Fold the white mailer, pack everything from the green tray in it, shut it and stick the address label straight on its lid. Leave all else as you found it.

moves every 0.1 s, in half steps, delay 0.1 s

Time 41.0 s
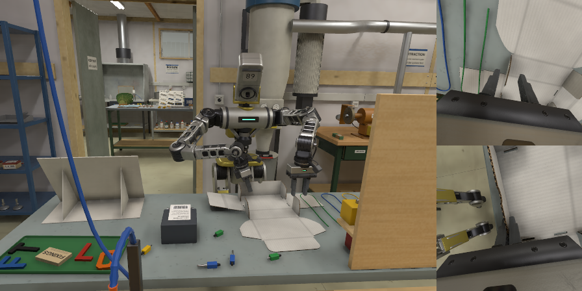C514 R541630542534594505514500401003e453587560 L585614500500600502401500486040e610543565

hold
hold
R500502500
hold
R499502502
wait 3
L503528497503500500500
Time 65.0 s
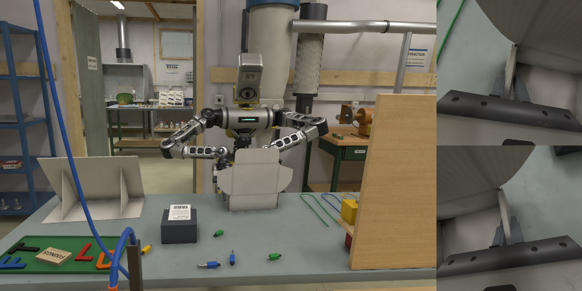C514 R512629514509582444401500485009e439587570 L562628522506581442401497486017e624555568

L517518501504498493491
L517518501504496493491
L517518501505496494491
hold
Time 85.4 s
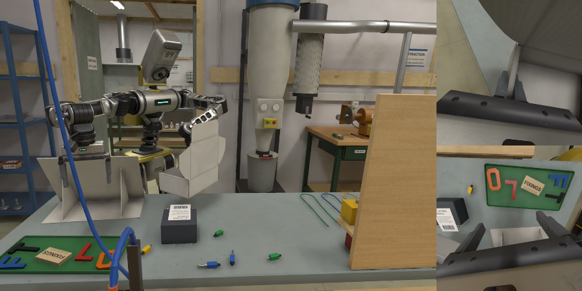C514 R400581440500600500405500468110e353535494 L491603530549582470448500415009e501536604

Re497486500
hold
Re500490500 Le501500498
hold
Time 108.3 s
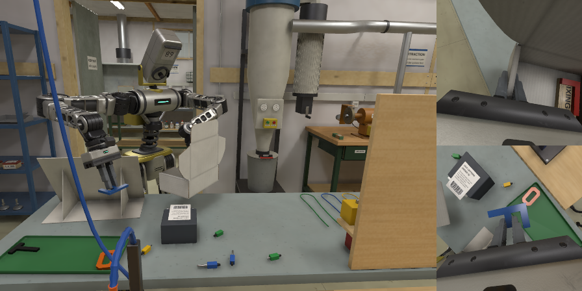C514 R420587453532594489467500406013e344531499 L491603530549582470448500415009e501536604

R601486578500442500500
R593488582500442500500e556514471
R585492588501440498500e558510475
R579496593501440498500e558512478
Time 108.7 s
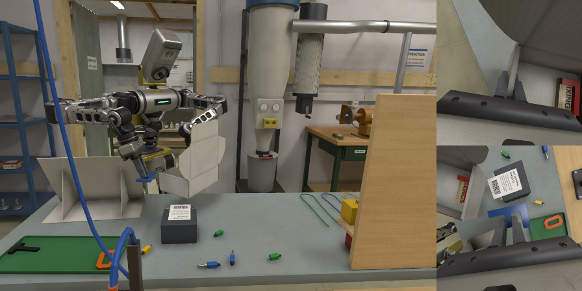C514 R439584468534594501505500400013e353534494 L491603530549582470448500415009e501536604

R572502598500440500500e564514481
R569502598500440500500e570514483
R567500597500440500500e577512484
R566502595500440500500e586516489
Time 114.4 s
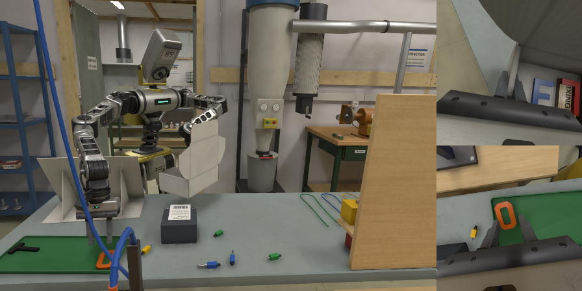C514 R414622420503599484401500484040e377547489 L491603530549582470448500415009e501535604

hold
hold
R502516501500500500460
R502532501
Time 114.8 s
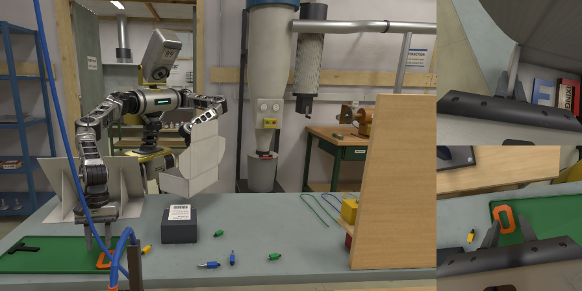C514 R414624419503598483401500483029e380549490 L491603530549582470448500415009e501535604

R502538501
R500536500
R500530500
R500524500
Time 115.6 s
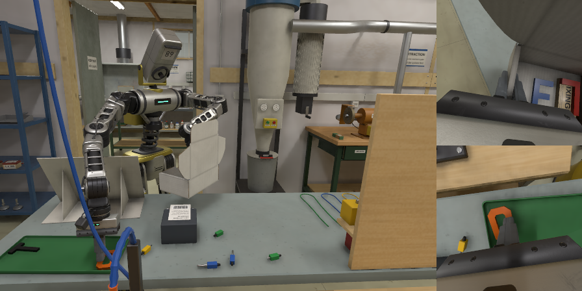C514 R414633419503598483401500483000e386554491 L491603530549582470448500415009e501535604

R474504499
R476504501
R476502501
R476502501
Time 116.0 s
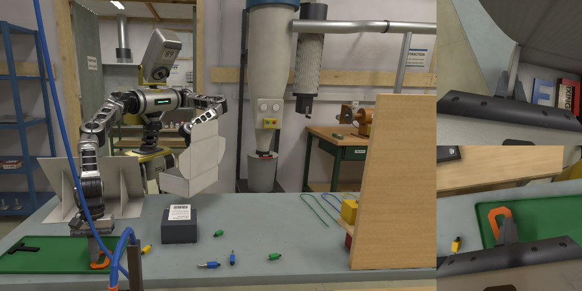C514 R409633419503598483401500483000e383554491 L491603530549582470448500415009e501536604

hold
R494502500
R498492499
R502476501500500500540
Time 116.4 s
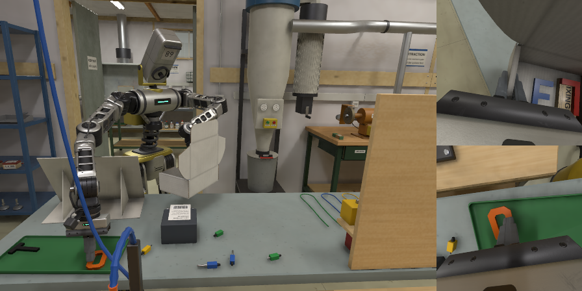C514 R406633419503598483401500483000e379553491 L491603530549582470448500415009e501536604

R515452510500498500540e465464494
R527438520500496500540
R521456515500498500540
R509484505500500500530
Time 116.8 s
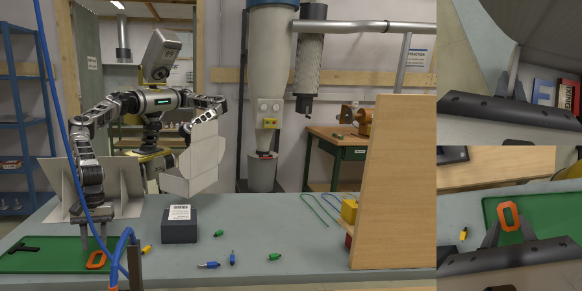C514 R410623421504598482402500481054e374547490 L491603530549582470448501415009e501536604

hold
hold
hold
hold
R500532500
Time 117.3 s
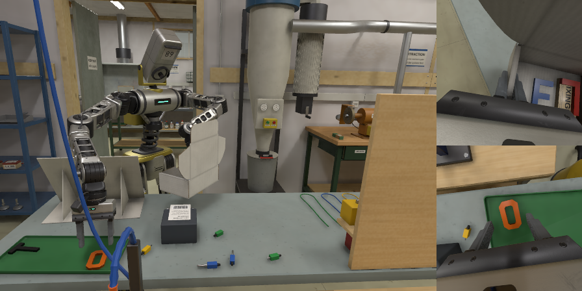C514 R411622422503598483402500482070e373546490 L491603530549582470448500415009e501535604

R501560498
R501562498
R498546499500498500500
R497524500
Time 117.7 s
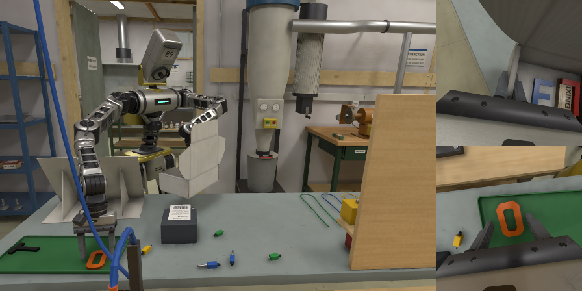C514 R411634421504598483402500481070e379553491 L491603530549582470448500415009e501535604

hold
R500500500
R500500500500500500460
R500500500500500500460
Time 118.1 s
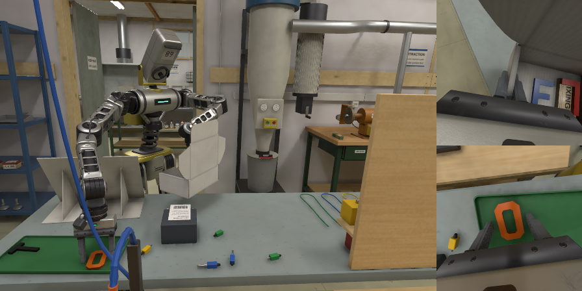C514 R411635421504598483402500481069e380554491 L491603530549582470448500415009e501535604

R500500500500500500460
R500500500500500500490
R500500500500500500490
R500500500500500500490
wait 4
R500454500
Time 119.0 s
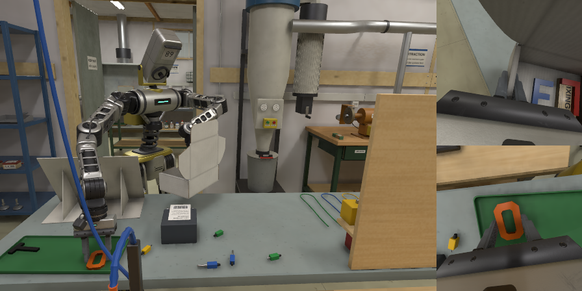C514 R411635421503598483402500481049e380554491 L491603530549582470448500415009e501536604

R502408501
R499388502
R505392507
R515396523500494500500
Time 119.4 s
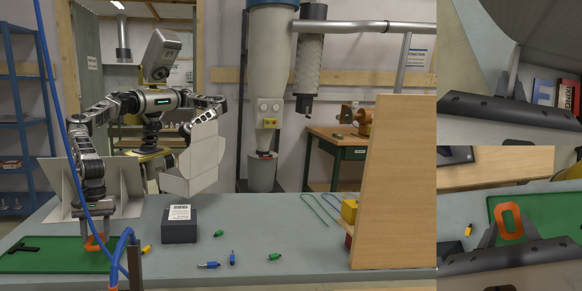C514 R411614422504598483402500481049e370544490 L491603530549582470448501415009e501536604

R526402543500486500500e459458502
R542418567500480500500e461464506
R556434589502474501500
R562446600502470501500
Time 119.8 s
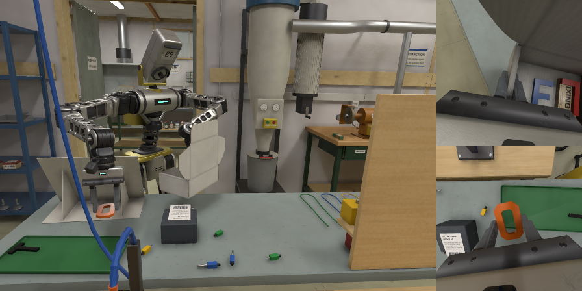C514 R418597433505598482405500470049e363537491 L491603530549582470448501415009e501536604

R566452601503470500500
R569460604503470500500
R574466605503468500500
R577476604501466498500
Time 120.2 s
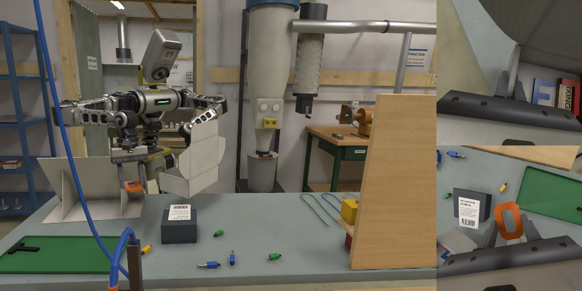C514 R432587455509598484414500449049e360535491 L491603530549582470448501415009e501536604

R579484604501468498500
R582492604502468501500e556502487
R585498601502466501500e568502487
R585502601500466500500e574506490
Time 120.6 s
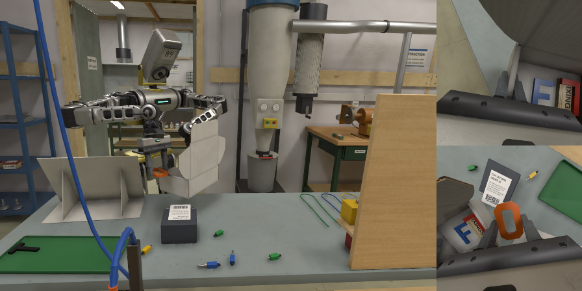C514 R449584477512598487429500430049e369536489 L491603530549582470448501415009e501535604

R580504597501468498500
R565506578501476498500
R546512557500482500500
R527520533500490500500
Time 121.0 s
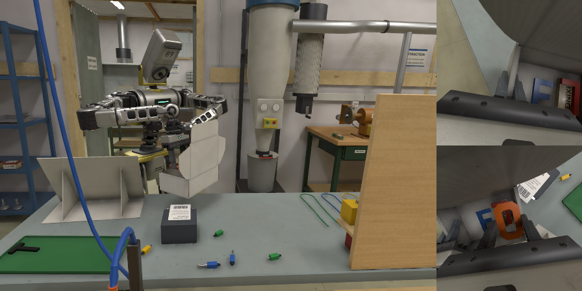C514 R464585496515598490445500416049e384538488 L491603530549582470448501415009e501536604

R513530516501496498500
R503556505501498498500
R502580501
R500574500
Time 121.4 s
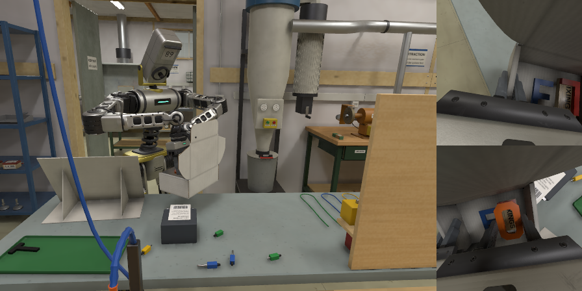C514 R467595499515598491448500414049e388541488 L491603530549582470448500415009e501536604

R500550500500500500514
R500524500500500500511
hold
hold
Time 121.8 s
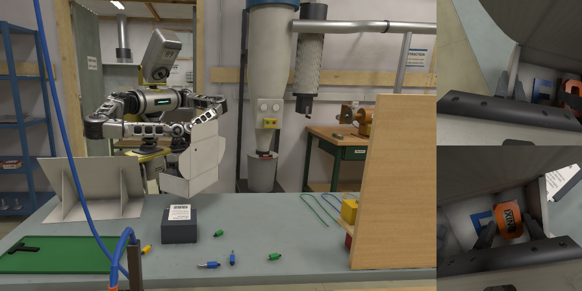C514 R467604499515598491448500414060e388546489 L491603530549582470448501415009e501536604

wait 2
R500454500e498478496
R498412499e500464494
R497410497e497464495
R492432494
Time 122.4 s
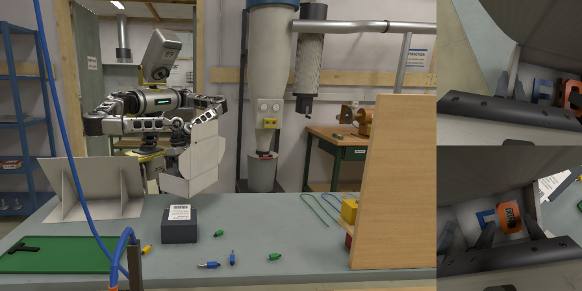C514 R467595499515598491448500414060e388542488 L491603530549582470448501415009e501535604

R487454484500498503500
R479474475500496503500
R459490452500492503500 L500498500497498500500
R437498428502488504500
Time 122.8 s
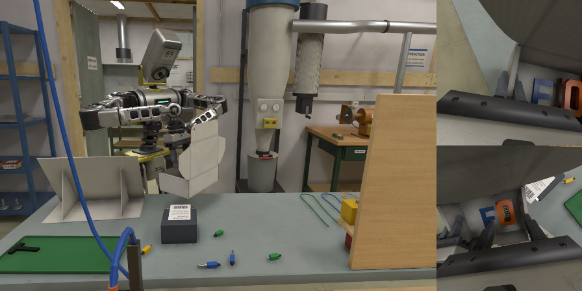C514 R463584495514599491450500413060e383537488 L491603530549582470448500415009e501536604

R423500411502486504500 L498500499499500502500
R418502404502486504500
R416504408500486506500
R409506412500486506474
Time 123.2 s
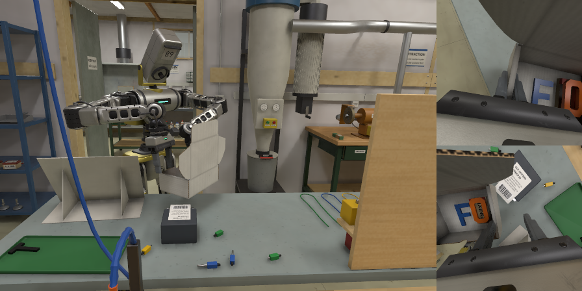C514 R447584475512599494459500409060e367536489 L491603530549582470448500415009e501536604

R401510421500486506500
R394516431500486506500
R389520445502486504500
R384524454502486504500
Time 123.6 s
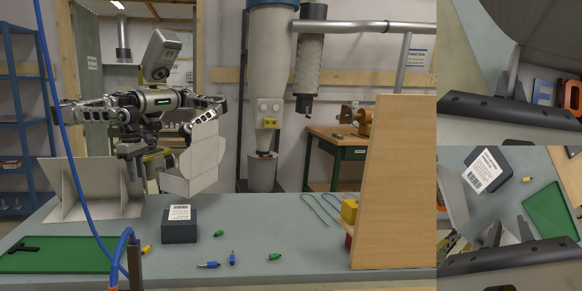C514 R428586461509600496468499405034e357534492 L491603530549582470448500415009e501536604

R381528461500488506500
R379528466500488506500
R381528467500488506500
R381528467500488506500
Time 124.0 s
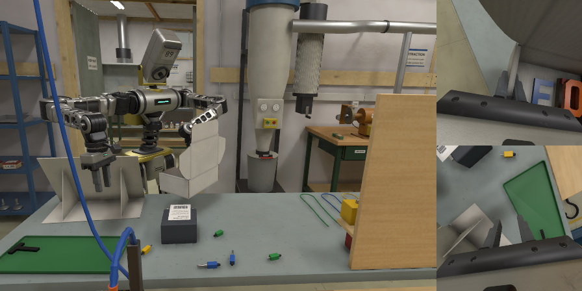C514 R399592451506600498478499402034e341530500 L491603530549582470448500415009e501536604

R381530467502488504500e465492523
R381530467502488504500
R382530466502488504500
R381536467500488506500
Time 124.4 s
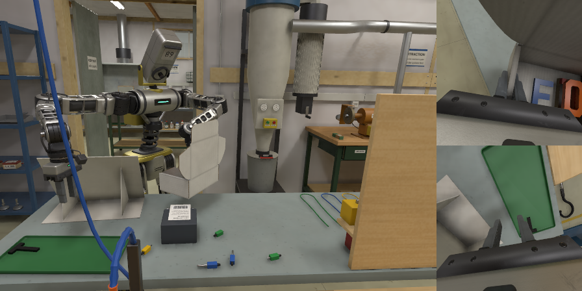C514 R377598444503600499486500401034e337529504 L491603530549582470448500415009e501536604

R394554468499490504500
R408572469500492503500
R429592469
R447598473
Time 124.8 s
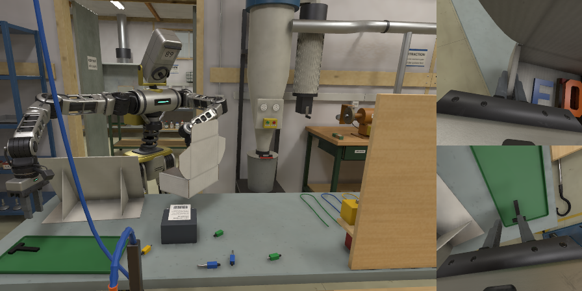C514 R354609437501600500493501400034e338530503 L491603530549582470448500415009e501536604

R470566483
hold
hold
L499498502
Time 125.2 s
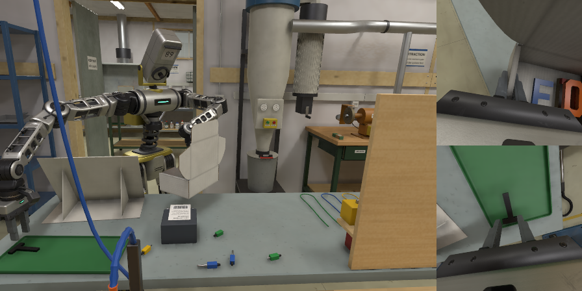C514 R346623433500600500494501400034e346536498 L491603530549582470448500415009e501536604

hold
hold
R501530498497500500500
R500560497494500500500
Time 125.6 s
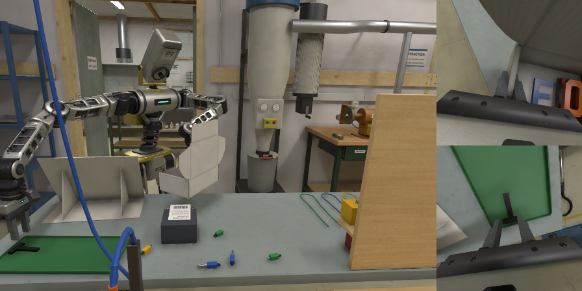C514 R346623433501600500494500400034e346536498 L491603530549582470448500415009e501536604

R500562497496500502500
R498546499
R500524500
hold
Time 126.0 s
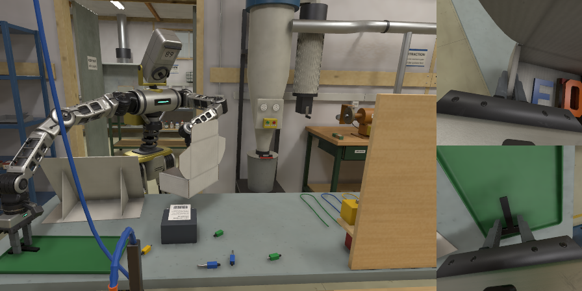C514 R346636433500600498494498400034e352543495 L491603530549582470448500415009e501536604

R500500500
R500500500500500500466
hold
hold
hold
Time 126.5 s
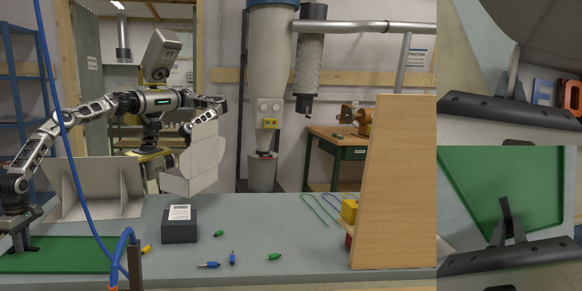C514 R346635433500600498494498400013e352543495 L491603530549582470448500415009e501536604

hold
hold
R500454500
R502408501
R500388503
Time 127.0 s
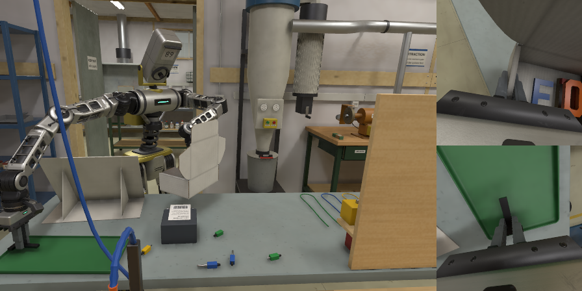C514 R346626433499600497494497400013e346536497 L491603530549582470448500415009e501536604

R509394505
R529402509501502498500
R552412516500506500500
R582432527500508500500
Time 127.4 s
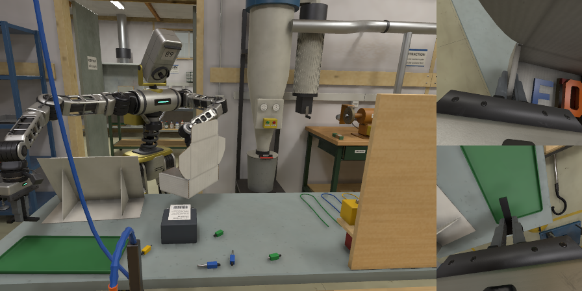C514 R352605435500600497492497400013e337529504 L491603530549582470448500415009e501536604

R606452535500510500500e490498505
R618468537503510500500e505508494
R621472537501512498500
R621476540501512498500
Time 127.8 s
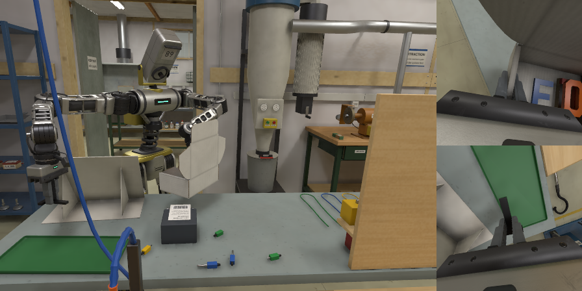C514 R377596442500600497484497401013e337529503 L491603530549582470448500415009e501535604

R621474540500510500500
R621474540500510500500
R619474539501512498500
R619474539503512500500
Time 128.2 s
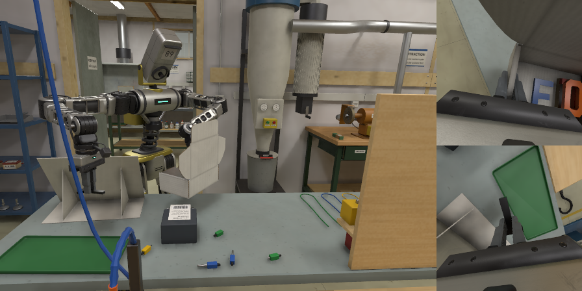C514 R399591450499600497477497403013e343531499 L491603530549582470448500415009e501536604

R619474539500512500500
R619478546500512500500
R614482555501512498500
R607484565500512500500
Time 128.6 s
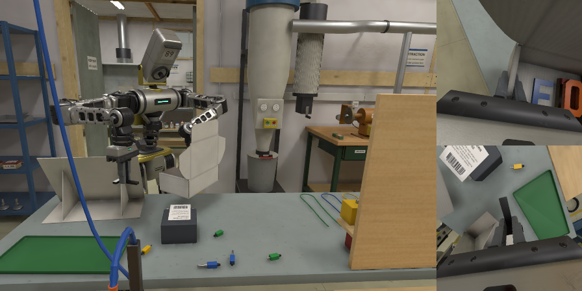C514 R425586460499600498469497405013e358534492 L491603530549582470448500415009e501536604

R600490577500514500500e572502483
R592496589500514500500
R587498595501514498500
R582500598501516498500
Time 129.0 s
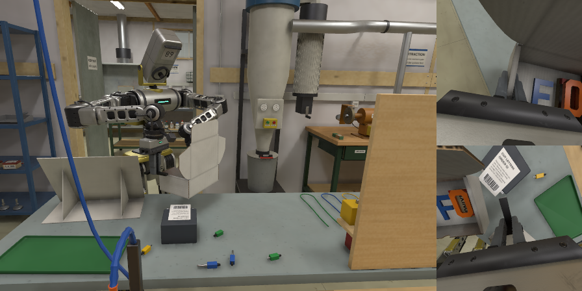C514 R446584477498600497459497409013e374535488 L491603530549582470448500415009e501536604

R577502597501516498500
R566506583500512500500
R551510564500510500500
R532516540
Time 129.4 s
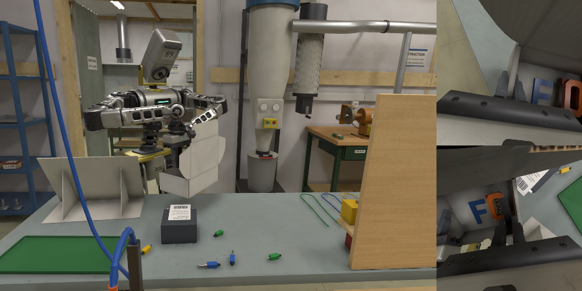C514 R462585496498600497450497413013e390538488 L491603530549582470448500415009e501536604

R514526520501502498500e516506503
R506550508e506512502
R503572503
R500568500500500500500
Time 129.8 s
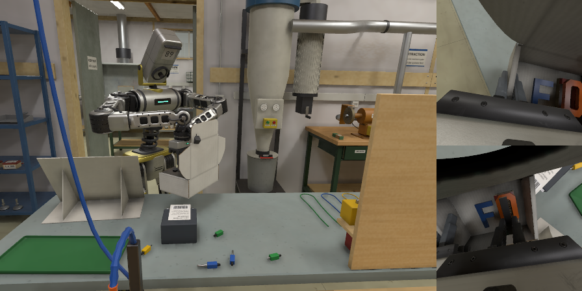C514 R465596500499600498448497414013e395542489 L491603530549582470448500415009e501536604

R498548499500500500515
R500524500500500500511
hold
hold
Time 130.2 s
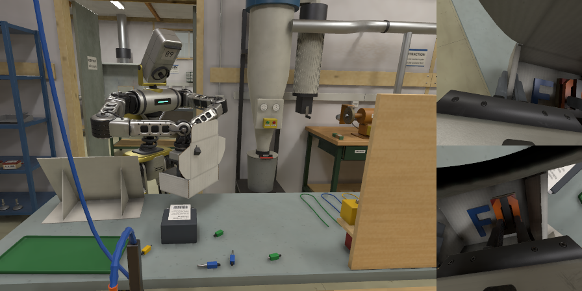C514 R465602500498600498448498414024e395544490 L491603530549582470448500415009e501536604

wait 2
R493456502
R486412507498498499530
R482396511501488496500
R484404513502476494500 L500498503
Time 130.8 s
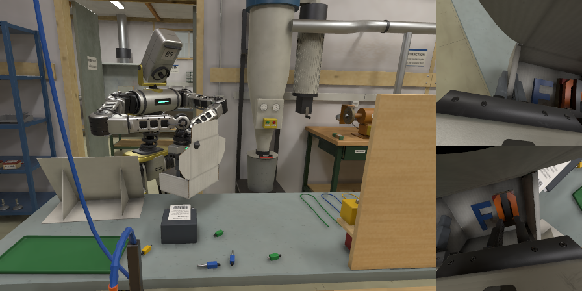C514 R463590501500600498450498414047e392539488 L491603530549582470448500415009e501536604

R503416518503460490500e493466496 L510500516
R525428526505448488500 L522500532
R538434532504444485500 L529498540499502502500
R538438532504442485500 L529498540
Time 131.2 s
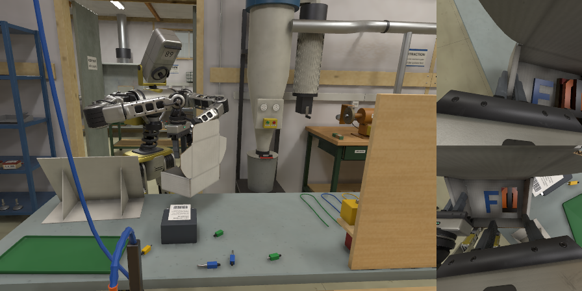C514 R465573506508600502480503402054e393533488 L494603535549582470448500415009e506535609

R537438531506442484500 L526498540
R537438531506444484500 L526500540498502499500e523490535
R535438533504444485500 L527500539e523486538
R535436533503442484500 L527498539
